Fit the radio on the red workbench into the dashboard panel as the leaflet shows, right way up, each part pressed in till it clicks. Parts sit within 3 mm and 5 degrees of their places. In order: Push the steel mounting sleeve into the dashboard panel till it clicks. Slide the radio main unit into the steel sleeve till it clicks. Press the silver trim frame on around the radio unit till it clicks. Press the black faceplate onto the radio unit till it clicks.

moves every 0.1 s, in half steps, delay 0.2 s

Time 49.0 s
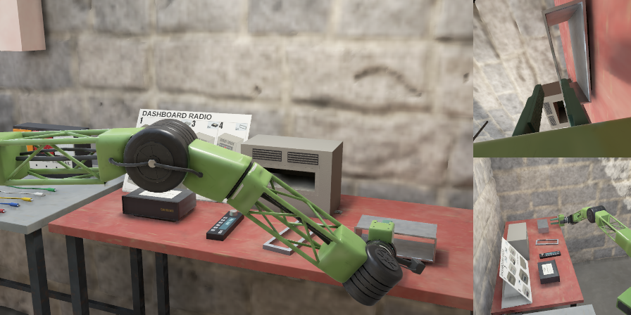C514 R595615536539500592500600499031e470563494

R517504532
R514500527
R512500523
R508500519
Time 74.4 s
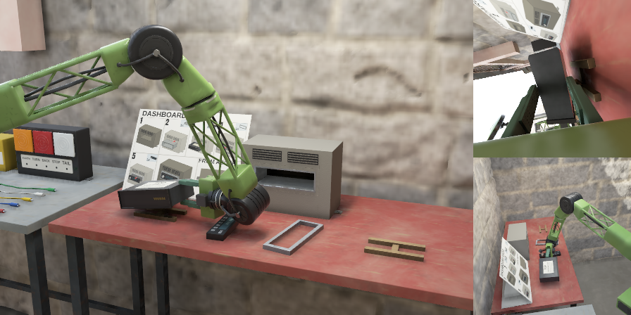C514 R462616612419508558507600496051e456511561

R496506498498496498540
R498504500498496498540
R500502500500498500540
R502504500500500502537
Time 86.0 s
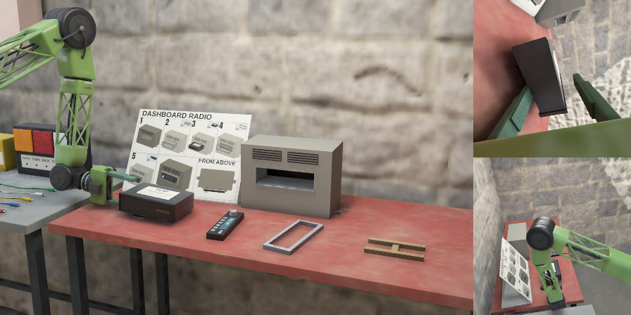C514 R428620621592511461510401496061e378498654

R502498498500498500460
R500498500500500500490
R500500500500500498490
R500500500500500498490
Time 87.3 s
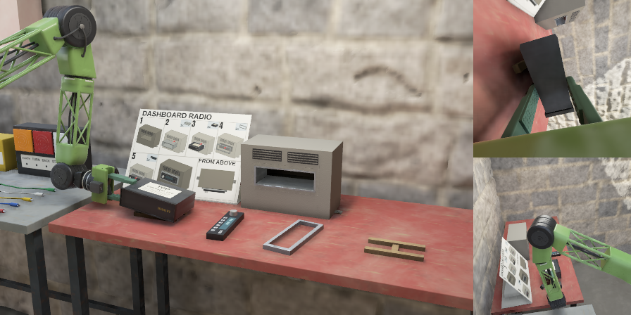C514 R429618620592509462509400497050e378497653

R496484502495502486500
R494486501495502488500
R494486503495500490500
R494488503495500490500
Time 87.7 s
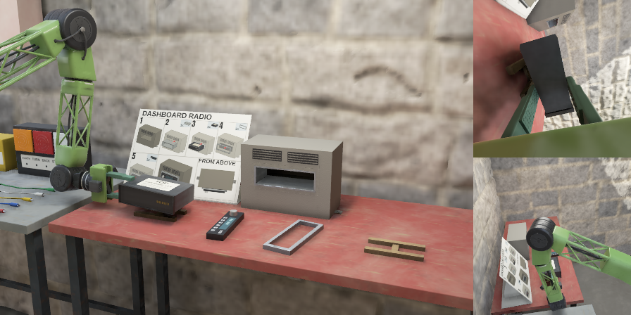C514 R428615621592501461501400499050e378500655

R494490501497500488500
R496496502
hold
R500496500496500496500
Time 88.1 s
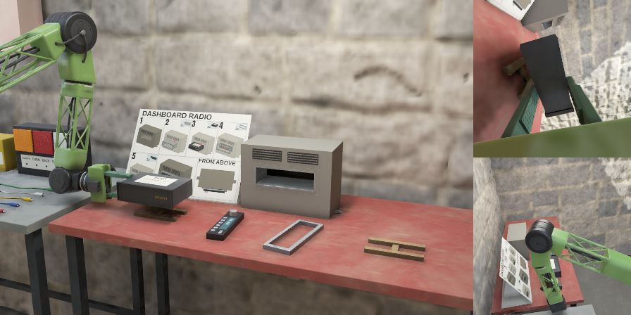C514 R427614621592497461497400501050e377502656

R500496500497500494500
hold
hold
hold
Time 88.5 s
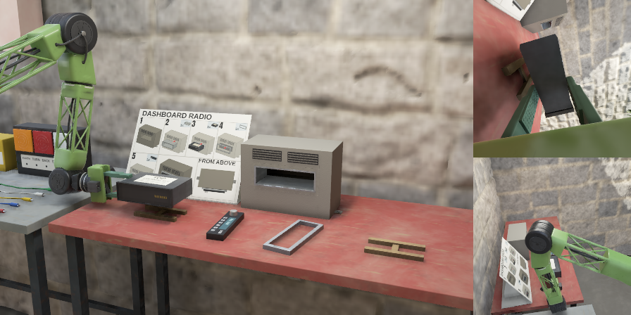C514 R427614621592496461496400502050e378502657

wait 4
R518490500
R538484497
R561482495
R579484495
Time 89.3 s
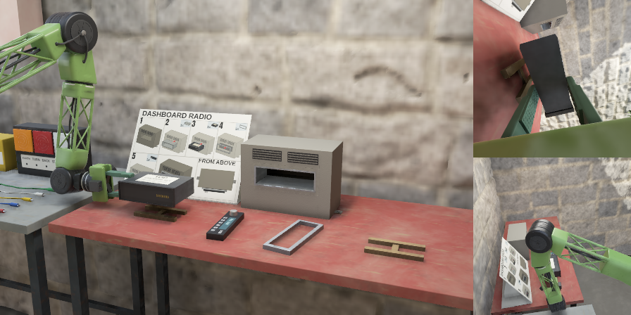C514 R431613621592496461496400502050e380500654

R591484492
R595484488
R596486486
R596490484
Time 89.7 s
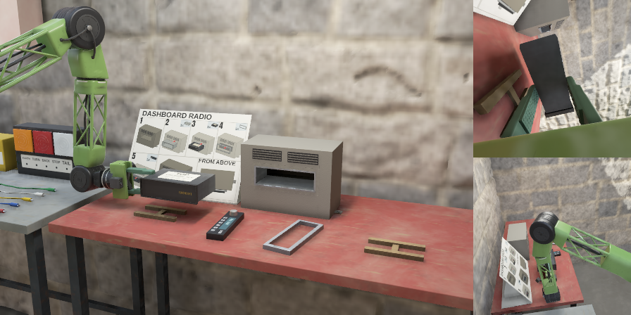C514 R452610620592496461496400502050e389497643

R596490480
R596490478
R595490474
R593490470
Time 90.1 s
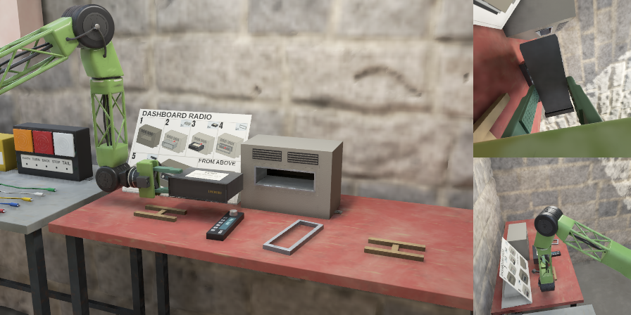C514 R471609616592496461496400502050e399497631

R593492468
R593490466
R591490466
R588490464
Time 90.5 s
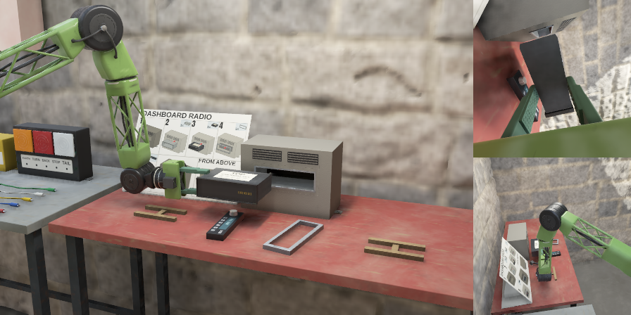C514 R491608610592496461496400502050e409499619

R581492467
R573492472
R556492485
R540494498
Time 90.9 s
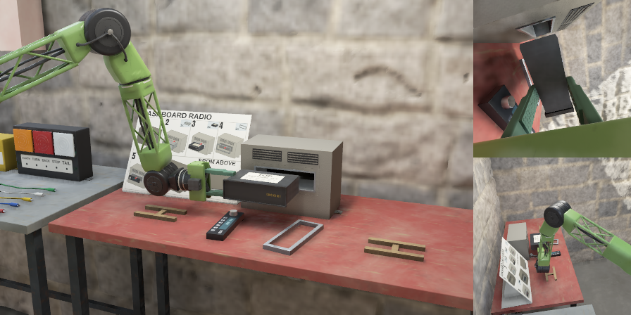C514 R511607602592496461496400502050e416501609

R520496504
hold
hold
R500494500
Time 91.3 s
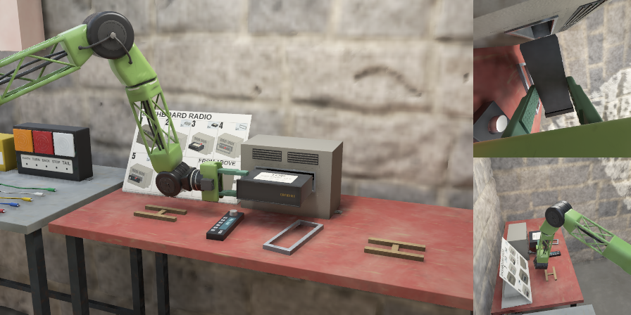C514 R515607603592496461496400502050e417503607

hold
hold
R500496502
R502498504
R503498506
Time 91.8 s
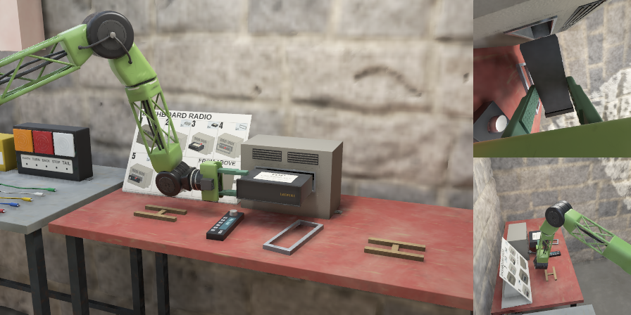C514 R515607603592496461496400502050e417503607

R503496506
R503494508
R503496508
R503498508
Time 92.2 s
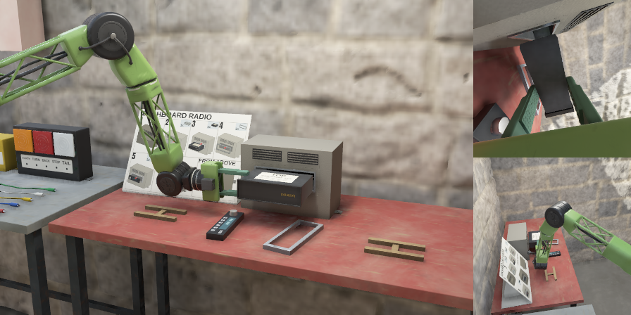C514 R515607604592496461496400502050e417503608

R503496508
R503494508
R503496508
R505496508
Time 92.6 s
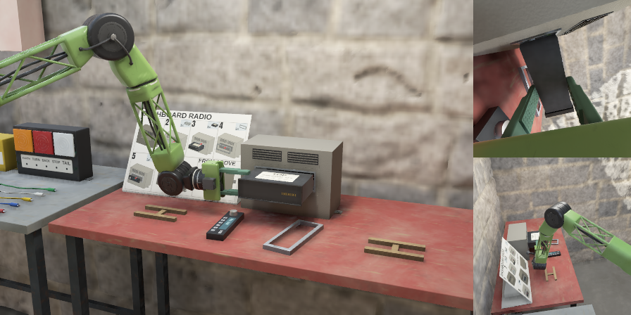C514 R516607606592496461496400502050e417504609

R505496510
R503494508
hold
hold
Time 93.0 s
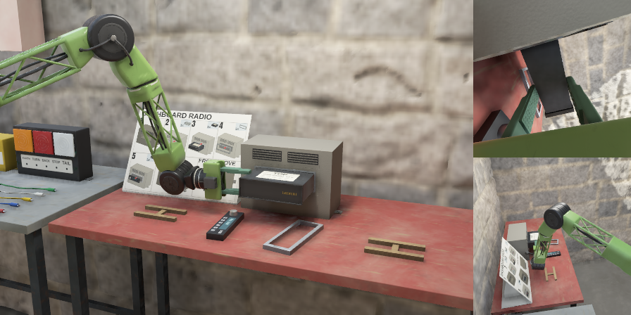C514 R517607608591496460496400502050e417505611

hold
R502496502
hold
R502496504
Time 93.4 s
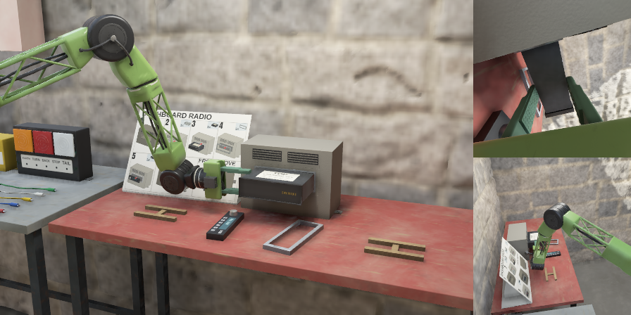C514 R517607608592496460496400502050e417505611

R503494508
R503494512
R503496510
R503496508
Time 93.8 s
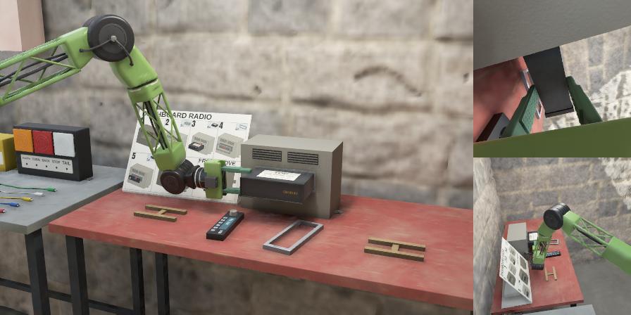C514 R518607610592496461496400502050e416505611

R505496508
R503496506
hold
hold
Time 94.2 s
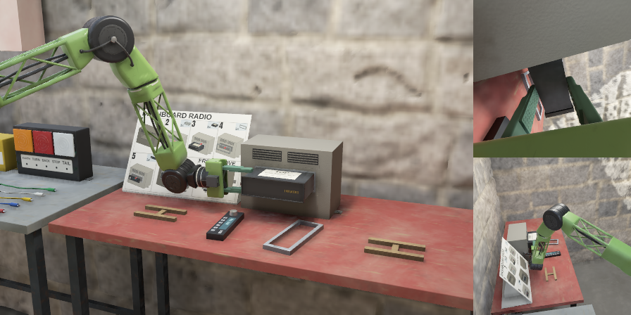C514 R518607611592496461496400502050e416506612

hold
R505496512
R512496525
R515496531
R510496525
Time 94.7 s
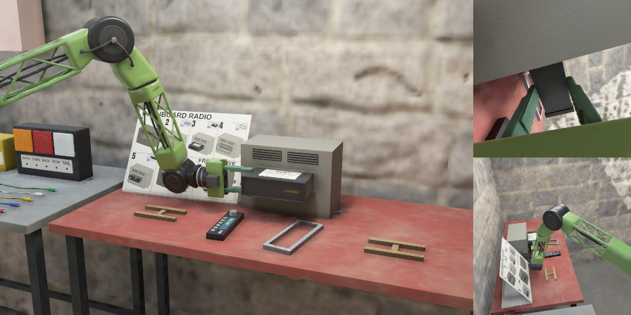C514 R519607613592496461496400502050e416507614

R508496521
R507498515500500500525
R503496508
R504498504
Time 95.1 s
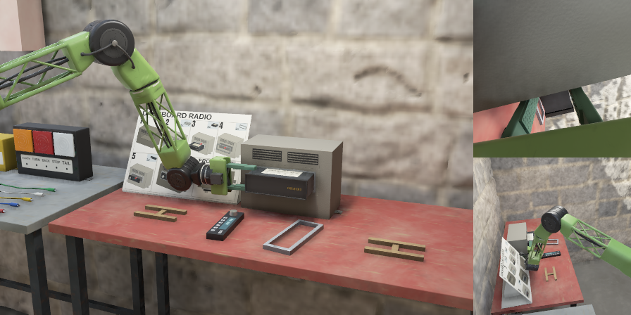C514 R521607618592496461496400502050e415508616

hold
hold
hold
hold
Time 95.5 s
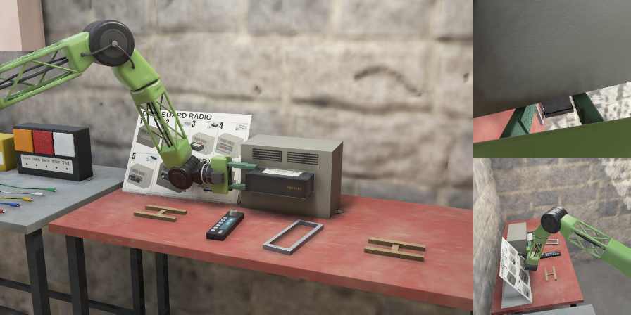C514 R522607619592496460496400501063e415508616

hold
R498500498
R494500479500498500500
R488500459500494500500
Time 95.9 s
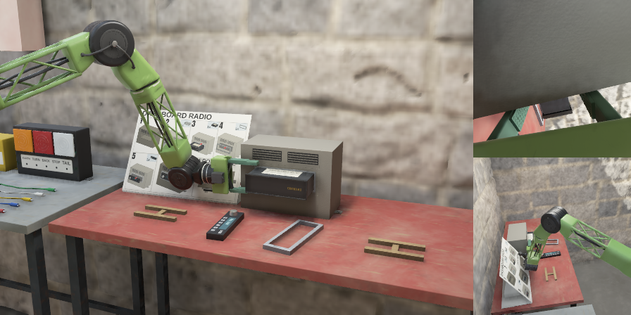C514 R522607619592496461496400502075e415508616

R485500438500486500500
R488500429500478502500
R499500424502470504500
R513500425502468504500
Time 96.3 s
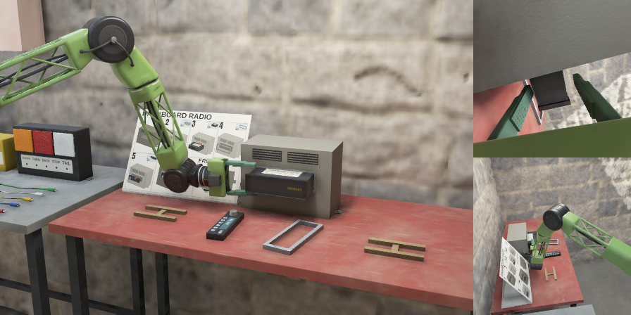C514 R519607609595496468496400501075e418503606

R536502437500468504500
R554500457500472504467
R554498485500482502500
R547500514500490500500
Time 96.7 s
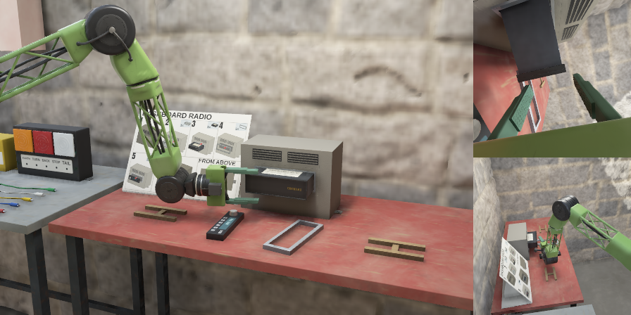C514 R524607595599499490499400500075e425499586

R535500535
R523500540
R518500546
R520502548
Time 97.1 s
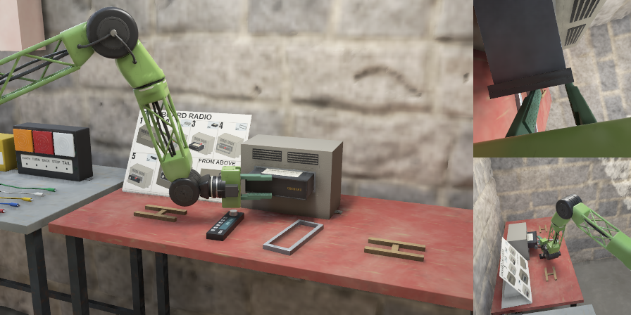C514 R533607598600499496499400500043e426502586

R520502546
R516500542
R515500535
R511500529
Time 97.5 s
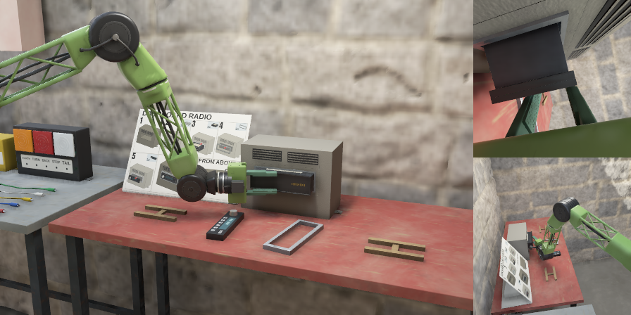C514 R537607608600499496499400500042e425505592

R510500525
R506500519
R507500515
hold
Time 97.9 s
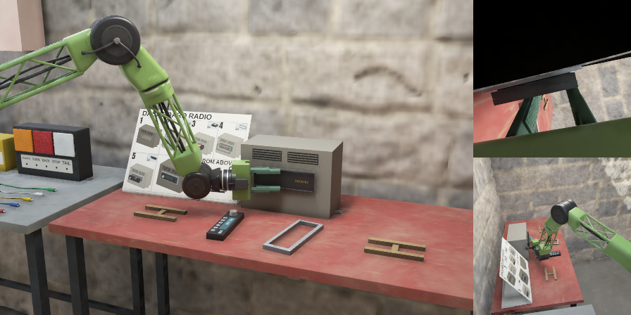C514 R539607612600499495499400500042e425506595

R507500513498496502500
hold
R503500508
R489500491497500506500
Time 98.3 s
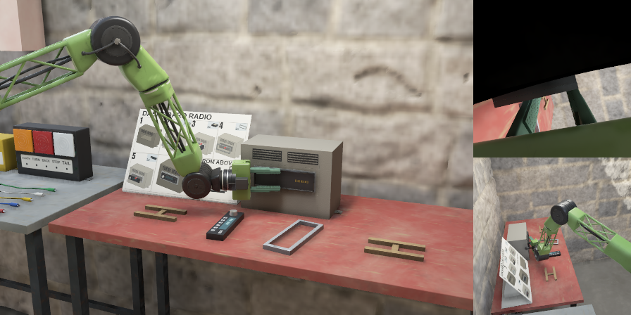C514 R539607612600499495499400499042e425506595

R470502473497506514500
R442508477497512530500
R422516495498516546540
R413518512499518556540
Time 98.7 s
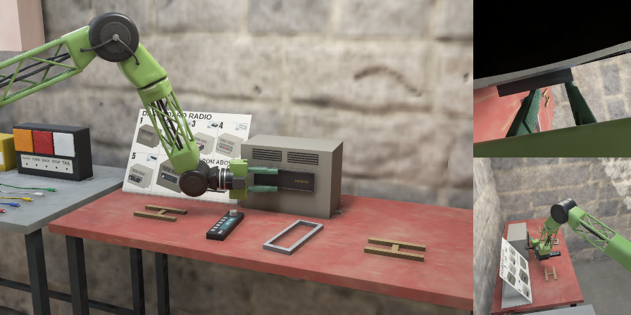C514 R534607610599506492506400500042e421499595

R414520517503518560540
R426518516505516555540
R438516517508514547529
R444516515508512543500
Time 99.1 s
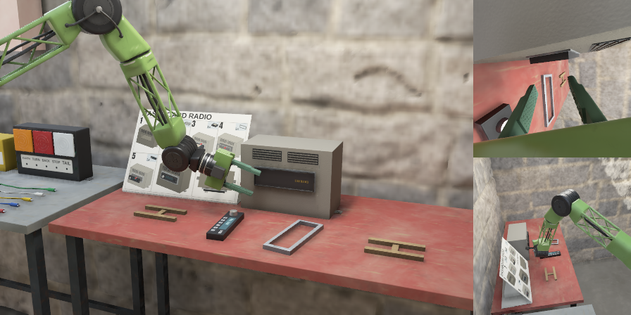C514 R517611611588544480544410496070e409481600

R448512516511510539500
R454510516511510535500
R458510516511508531500
R461508515509506529500
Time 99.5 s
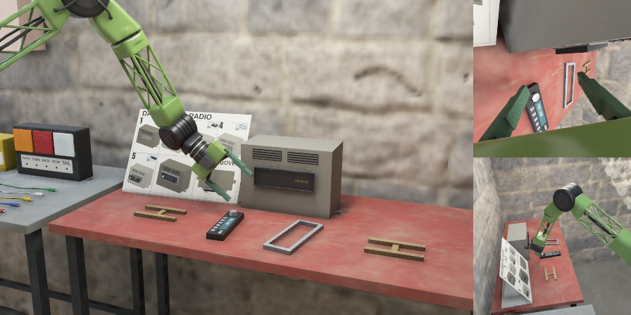C514 R505614615569569477568428486092e403474600

R463506513510506527500
R465508515510506525500
R465506513512506525500
R463504515512506525500
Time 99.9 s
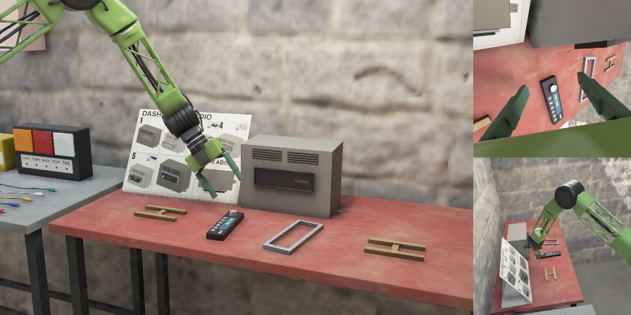C514 R496616618551584480581446477092e401471599

R461504515512506525500
R458506516512504525500
R456506516512504525500
R454506518512506527500
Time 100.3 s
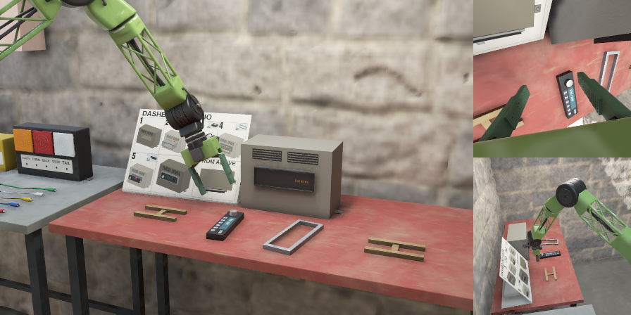C514 R487617622534593486588464470092e400469597

R446506523513506529500
R433506528515506531500
R431504530513504531500
R441504527510504525500
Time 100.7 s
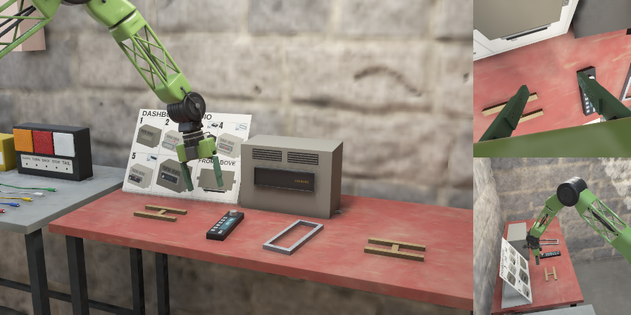C514 R477618626516598494592483464092e400468597

R460502517507502517500
R479500506
hold
hold
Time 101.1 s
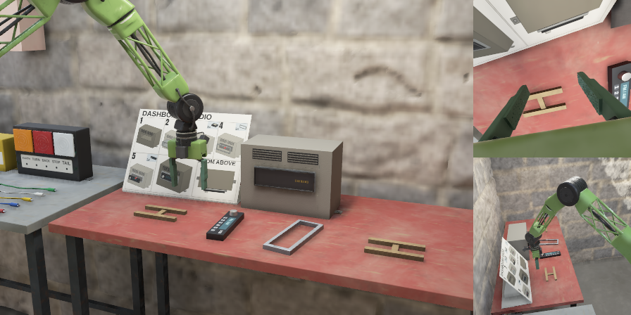C514 R467618631501600500592499462092e399467597

hold
hold
hold
R500502500
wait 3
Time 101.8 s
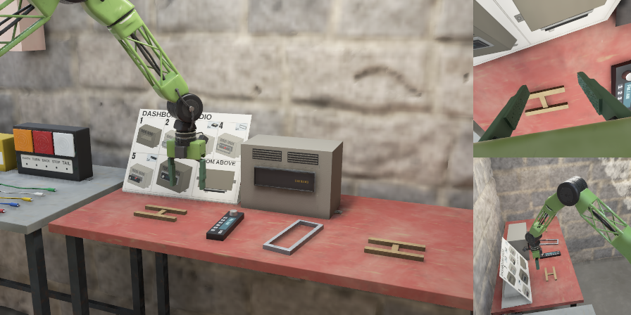C514 R466619631500600500592500462092e399467597

R502500500 B502498499
B506490496
B512479491
B520469485
B526460481
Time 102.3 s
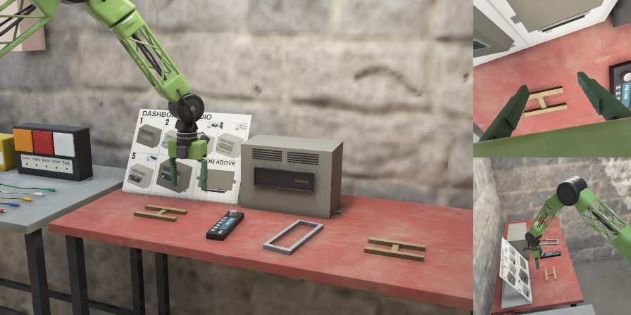C514 R470619628501600500592499461092e405467593

B530453479
B533449477
B535448476
B537449476
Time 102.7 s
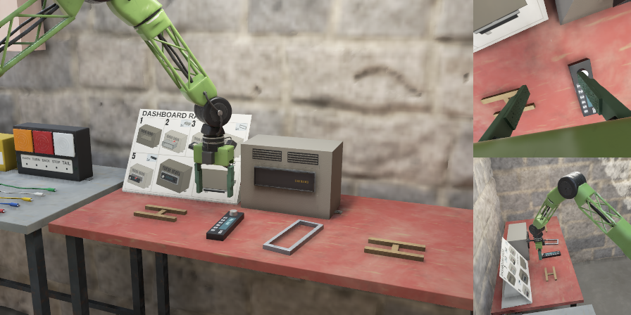C514 R500619604500600500589500455092e430467576

B536452477
B533457479
B529464482
B523472486
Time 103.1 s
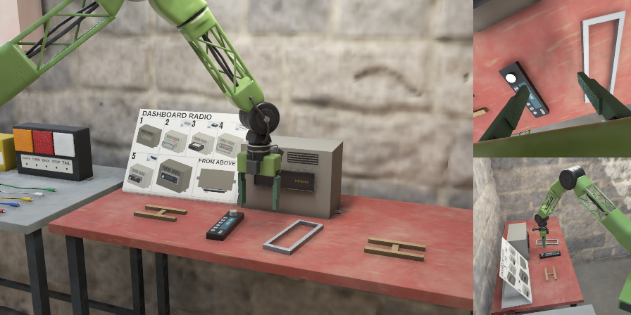C514 R527619582500600500586500450092e458468556

B515482491
B507492496
hold
hold
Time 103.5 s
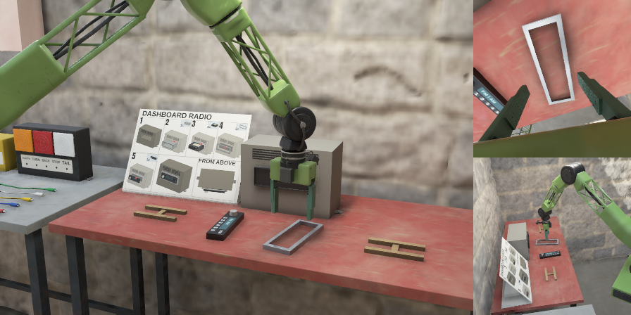C514 R542619568500600500584500446092e470468547

hold
hold
R500520500
R498538498
